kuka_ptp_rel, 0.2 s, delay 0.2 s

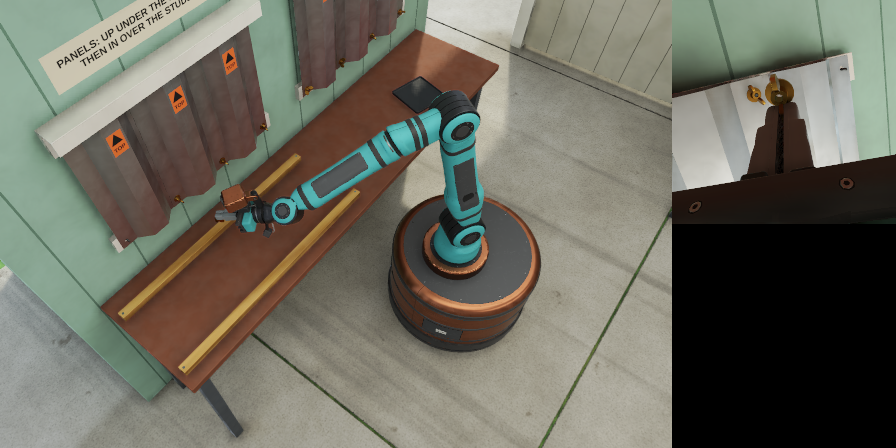R joints 6 8 110 61 -27 -53, 882 -169 954, 85 -48 -22, 49 87 -1, 3. Base. Camera 905 884 2289, -21 -54 -82, -92 40 -3

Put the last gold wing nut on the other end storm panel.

PTP_REL {A1 -2.77, A2 6.20, A3 -8.56, A4 6.27, A5 -9.19, A6 -16.13}
GRIP(0.1)
